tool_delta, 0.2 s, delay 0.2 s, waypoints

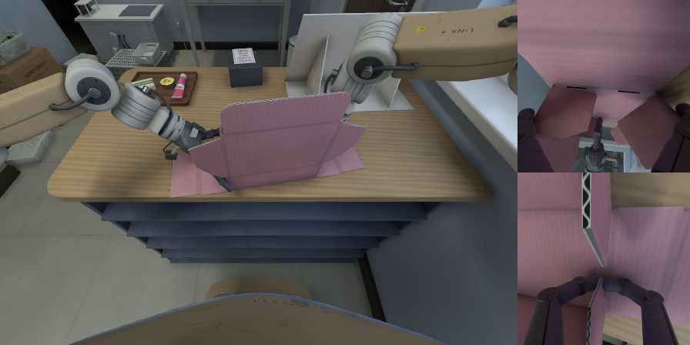R 133 448 357, -20 98 -3, 97 20 17, 0, tips 0 -9 128, 0 4 127. L -76 423 341, 69 73 2, -18 13 97, 126, tips 0 102 126, 0 -102 129. Base. Head 0 54. Camera 1310, 0 82 58, 100 0 0

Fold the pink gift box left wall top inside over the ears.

R500500503501500501500t500512491i500483489 L498500502500499501500t500500500i500500500 B500499500
